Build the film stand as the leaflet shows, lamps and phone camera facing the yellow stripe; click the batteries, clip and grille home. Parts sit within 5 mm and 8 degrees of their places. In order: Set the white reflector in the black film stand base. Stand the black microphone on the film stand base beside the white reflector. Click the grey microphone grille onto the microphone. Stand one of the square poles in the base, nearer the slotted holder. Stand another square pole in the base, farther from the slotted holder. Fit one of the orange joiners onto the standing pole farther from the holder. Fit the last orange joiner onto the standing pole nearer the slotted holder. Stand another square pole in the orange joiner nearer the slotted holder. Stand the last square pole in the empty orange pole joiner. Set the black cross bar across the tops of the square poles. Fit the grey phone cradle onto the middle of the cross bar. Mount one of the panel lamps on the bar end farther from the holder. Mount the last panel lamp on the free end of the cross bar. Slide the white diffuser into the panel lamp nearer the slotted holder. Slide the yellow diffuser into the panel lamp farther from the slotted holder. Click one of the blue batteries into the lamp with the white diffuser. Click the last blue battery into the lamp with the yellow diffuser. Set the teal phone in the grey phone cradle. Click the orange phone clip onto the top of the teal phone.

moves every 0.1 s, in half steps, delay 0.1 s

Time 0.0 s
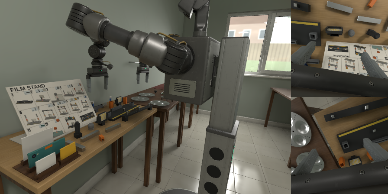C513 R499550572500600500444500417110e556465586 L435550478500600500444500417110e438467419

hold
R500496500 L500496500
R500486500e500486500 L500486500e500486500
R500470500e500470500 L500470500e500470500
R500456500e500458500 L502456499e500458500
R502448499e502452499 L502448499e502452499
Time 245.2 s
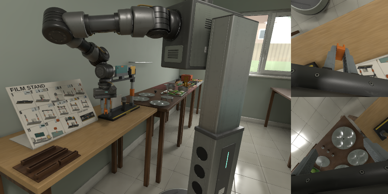C513 R558516593500600500415500447110e616431582 L452567457500600501409500459017e418473413

Re500502500 L507408570498526501500e491432580
L507408570498524501500e498412585
L506408573499526498500e507404577
L506410573499526498500e513408565
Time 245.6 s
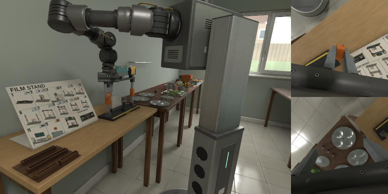C513 R558516592500600500415500447110e616431582 L453550469499600500403499474017e417456429

L506408573500526500500e516416557
L507408570500524500500e524412553
L508414572500524500500e527418551
L507424580500524500500e529434554
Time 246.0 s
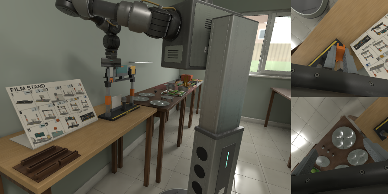C513 R558516592500600500415500447110e616431582 L454529486500600500400500494017e422438440

L508434590500526500500e531448562
L508446597500526500500
L508458603500524500500
L509464607500524500500e550456581
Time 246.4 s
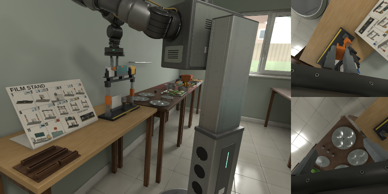C513 R558516592500600500415500447110e616431582 L456517505500600500401500512017e429429454

L509466610500526500500e558456585
L509466610503526500500e558466579
L510468609503524500500
L509472607501524502500
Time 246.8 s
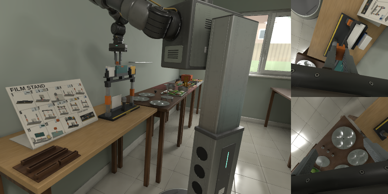C513 R558516593500600500415500447110e616431582 L458511526500600500404500528017e441422472

L507480599500522500500
L506492581500518500500
L505506559503514500500
L503514534503508500500
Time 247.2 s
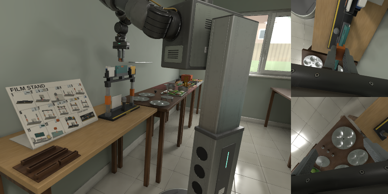C513 R558516593500600500415500447110e616431582 L459508546500600500410500543017e452423485

L499518514
L498512501
hold
hold
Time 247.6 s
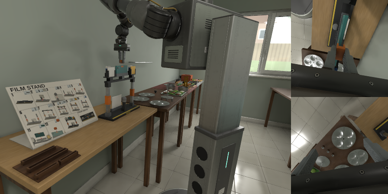C513 R558516592500600500415500447110e616431582 L459511548500600500410500544017e452425487

hold
hold
L499502498
L500506497
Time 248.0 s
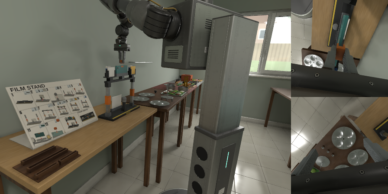C513 R558516593500600500415500447110e616431582 L459511548500600500410500544017e452425487

L500508497498500501500
L500508497
L500510497
L502512499
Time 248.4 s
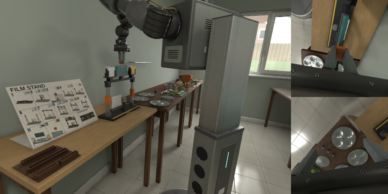C513 R558516593500600500415500447110e616431582 L459513547500600500410500544017e452426488

L500512500
L500512500
L500512500
L500510500
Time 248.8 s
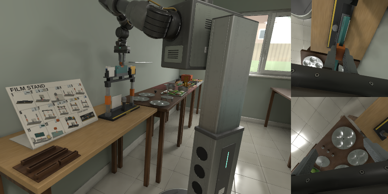C513 R558516592500600500415500447110e616431582 L459515547500600500410500544017e451428488

L500506500
hold
hold
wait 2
L500506500
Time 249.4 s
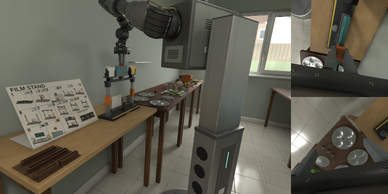C513 R558516592500600500415500447110e616431582 L459516547500600500410500544017e451428488

L502514499
L502518499
L499520498
L499528498
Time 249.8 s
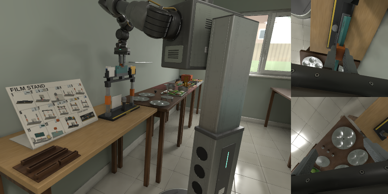C513 R558516592500600500415500447110e616431582 L460517547499600500410499544017e451429488

L497534500e498512504
L497534500
L497530500
L496516498
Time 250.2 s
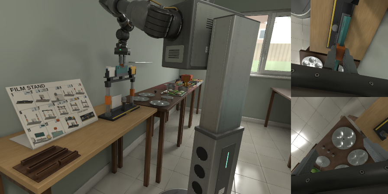C513 R559516592500600500415500447110e616431582 L460517547499600501410499544017e451429489

L494502499
L496498501
hold
hold
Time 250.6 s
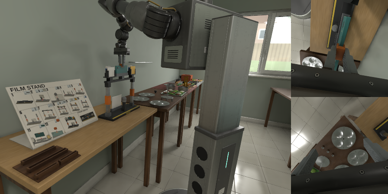C513 R558516593500600499415500447110e616431582 L459517547500600500410500544017e451428488

hold
hold
hold
hold
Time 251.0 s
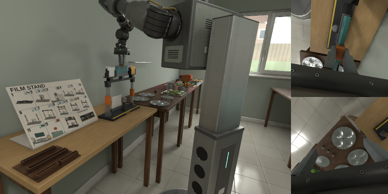C513 R558516593500600500415500447110e616431582 L459517547500600500410500544017e451428488

hold
hold
hold
L502500499500500500513
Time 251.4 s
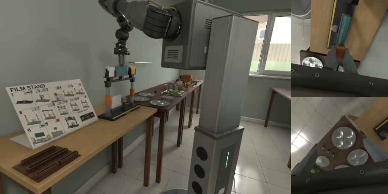C513 R558516592500600500415500447110e616431582 L459517547500600500410500544017e451428488

hold
hold
hold
L500498500
